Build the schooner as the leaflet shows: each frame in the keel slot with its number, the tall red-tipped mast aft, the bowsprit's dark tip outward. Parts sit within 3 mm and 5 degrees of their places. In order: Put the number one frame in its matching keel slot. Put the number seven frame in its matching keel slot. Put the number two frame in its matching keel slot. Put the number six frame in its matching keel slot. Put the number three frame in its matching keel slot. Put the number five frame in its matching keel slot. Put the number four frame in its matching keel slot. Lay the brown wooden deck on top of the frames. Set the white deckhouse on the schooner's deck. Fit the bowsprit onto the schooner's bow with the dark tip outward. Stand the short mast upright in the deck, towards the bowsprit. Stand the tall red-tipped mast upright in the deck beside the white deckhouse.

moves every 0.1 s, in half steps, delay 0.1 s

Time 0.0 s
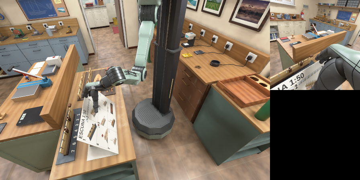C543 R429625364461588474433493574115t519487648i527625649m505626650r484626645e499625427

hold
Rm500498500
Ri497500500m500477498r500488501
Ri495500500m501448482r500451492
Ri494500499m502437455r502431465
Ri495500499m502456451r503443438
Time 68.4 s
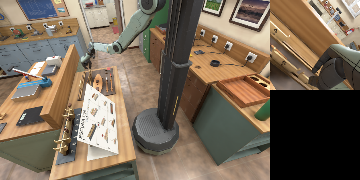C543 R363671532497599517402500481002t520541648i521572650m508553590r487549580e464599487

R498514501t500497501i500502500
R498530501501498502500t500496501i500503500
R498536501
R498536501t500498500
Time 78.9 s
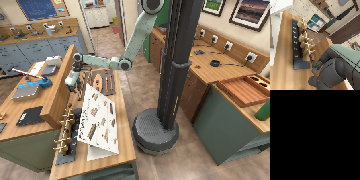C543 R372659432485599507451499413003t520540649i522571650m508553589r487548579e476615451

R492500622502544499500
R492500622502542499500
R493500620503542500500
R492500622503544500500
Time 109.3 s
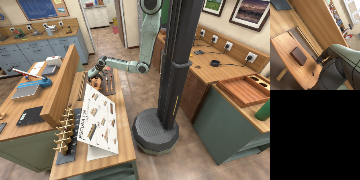C543 R393678484493594533402500480061t519501650i520610651m508553577r487550568e508625452

R498496491
R496490478
R493480458
R489470436
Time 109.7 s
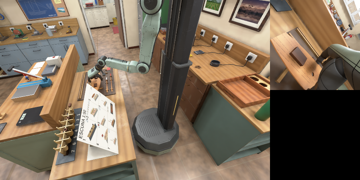C543 R393677482493594533402500480061t519501650i520610651m508554576r487552567e509625451

R486460415501500502500
R484452399
R482448391500498500500
R480446387
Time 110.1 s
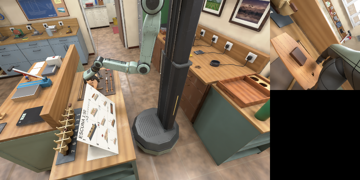C543 R390669464493594534402499481061t519501650i520610651m508554576r487552567e508625449

R480448385500500500500
R480454385
R481460382
R479468380500498500500
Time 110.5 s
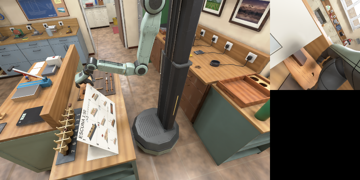C543 R386658439492593535402499480061t519501650i520610651m508554576r487552567e501624444

R480476377
R478486376
R478496376
R478504376500500500500
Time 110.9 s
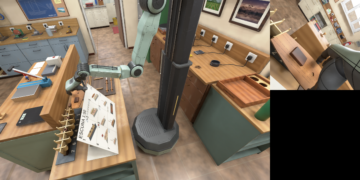C543 R382653412492593535402499480061t519501650i520610651m508554576r487552567e491621435

R480512375
R481518376500498500500
R481522382t502510501
R480524387
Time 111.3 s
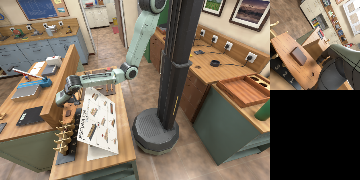C543 R377655385493593537402500480061t519501650i520610651m508554576r487552567e481614421

R483522398
R487522410498498501500t500509500
R489524426
R491530452
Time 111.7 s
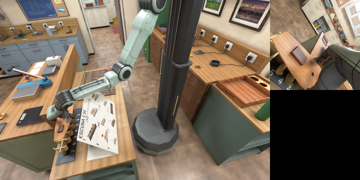C543 R374660362492593537402500479061t521501650i520610651m508554576r487552567e472603406

R494534472498500501500
R496534491
R499528498
Rt499510501
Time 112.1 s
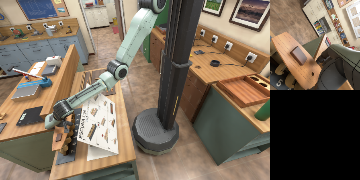C543 R372667354492593537402500479061t521501649i520610651m508554576r487552567e468597400

R500502500
hold
hold
R498506501500498500500
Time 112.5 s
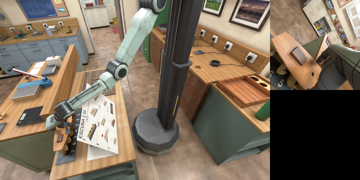C543 R372669354492593537402500479061t520501649i520610651m508554576r487552567e468596400

R497514502
R498516501
R500516500
R500516500500498500500
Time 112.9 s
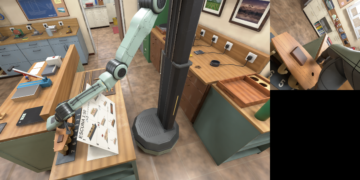C543 R372672354492593537402500478061t520501649i520610651m508554576r487552567e467596399

R500514500
R501510502
hold
hold
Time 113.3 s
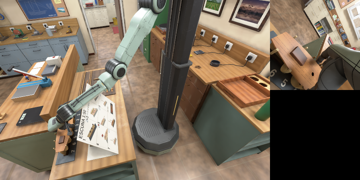C543 R372675354491593537403500478061t520501649i520610651m508554576r487552567e467595399

hold
Rt500505500i500495500
Rt501500500i500499500
Rt500499500i500501500
hold
Rt500499500i500501500
Ri500501500
Rt500498500i500502500
Rm500500501r500499501
Rt500498500i500502500m500499506r500498506
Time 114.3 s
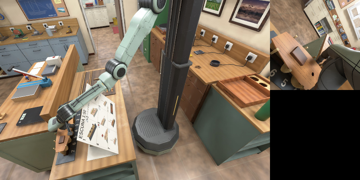C543 R372675354491593536403500478066t520498649i520614650m508554576r487552567e467595399

Ri500502500m500500507r500497508
R499492498i500502500m500500507r500498508
R501482494t499499500m500500507r500499506
R501468492
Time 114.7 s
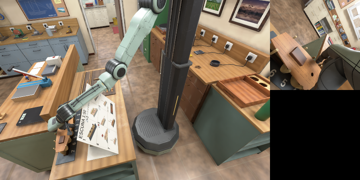C543 R372674354491593537403500478069t520496649i520616650m508553585r487549576e467595399

R503456490m500500504r500500502
R503448490
R504448492r500500501
R501454494
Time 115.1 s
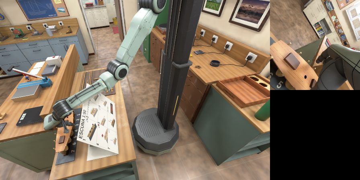C543 R372664352491593536403499478070t519495649i520616650m508553590r487548579e469597399

R500464497
R500476500
hold
hold
